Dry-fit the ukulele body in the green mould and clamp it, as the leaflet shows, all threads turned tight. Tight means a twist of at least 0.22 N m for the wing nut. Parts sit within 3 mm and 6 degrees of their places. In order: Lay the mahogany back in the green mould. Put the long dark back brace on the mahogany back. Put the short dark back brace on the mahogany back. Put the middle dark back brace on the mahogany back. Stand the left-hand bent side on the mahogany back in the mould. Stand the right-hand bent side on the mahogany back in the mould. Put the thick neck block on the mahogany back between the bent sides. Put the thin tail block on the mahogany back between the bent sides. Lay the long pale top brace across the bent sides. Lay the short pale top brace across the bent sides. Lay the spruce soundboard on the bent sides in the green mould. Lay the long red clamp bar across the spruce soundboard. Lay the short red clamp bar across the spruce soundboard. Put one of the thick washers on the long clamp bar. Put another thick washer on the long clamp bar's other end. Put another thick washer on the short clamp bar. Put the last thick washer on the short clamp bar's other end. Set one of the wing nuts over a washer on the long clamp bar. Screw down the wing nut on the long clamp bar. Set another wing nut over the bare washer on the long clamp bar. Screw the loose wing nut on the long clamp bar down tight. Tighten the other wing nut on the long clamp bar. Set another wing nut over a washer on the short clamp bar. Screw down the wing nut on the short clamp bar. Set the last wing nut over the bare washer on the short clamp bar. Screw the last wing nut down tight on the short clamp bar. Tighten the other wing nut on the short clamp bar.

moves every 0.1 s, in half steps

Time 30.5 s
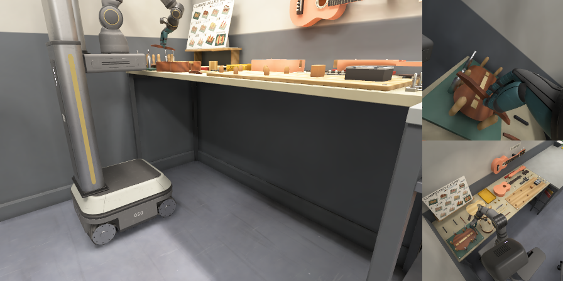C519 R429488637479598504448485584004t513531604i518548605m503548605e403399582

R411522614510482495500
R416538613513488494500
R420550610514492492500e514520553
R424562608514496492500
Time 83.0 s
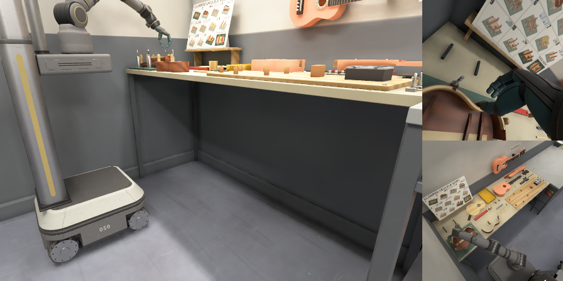C519 R427488668498600496597503526020t513523605i518555605m503556605e368420593

R521516386502464501500
R522518373502460501500
R523520368502458501500
R524520367502458501500
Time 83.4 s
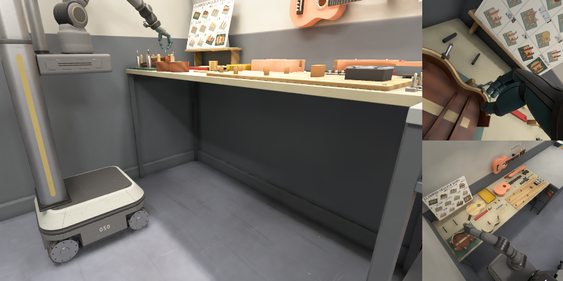C519 R431490649498600497589503546020t513523605i518555605m503556605e368408579

R524520367502458501500
R525520365502458501500
R525520368502458501500
R526520370502460501500
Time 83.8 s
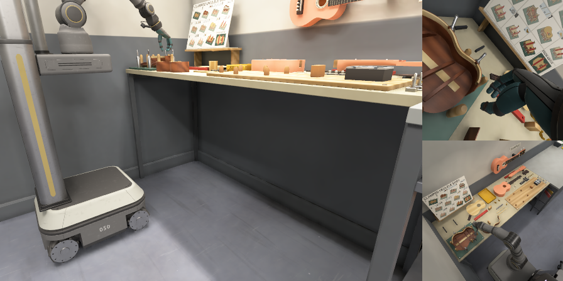C519 R434494628498600498575503566020t513523605i518555605m503556605e372402563

R527518373500460500500e538496392
R527516373500460500500e536504388
R525516372503460499500e535512383
R524516369503460499500e532520376
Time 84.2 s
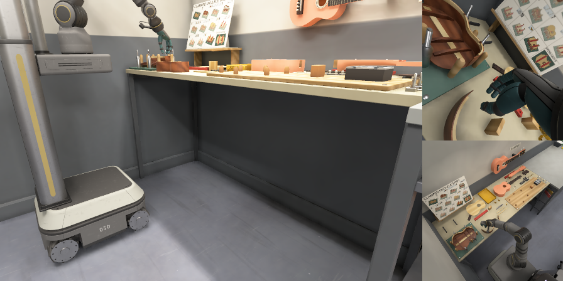C519 R437498607498600498559503581020t513523605i518555605m503556605e379402545

R523514371504462498500
R519512385504466498500
R514512405504474498500
R508508437501482498500
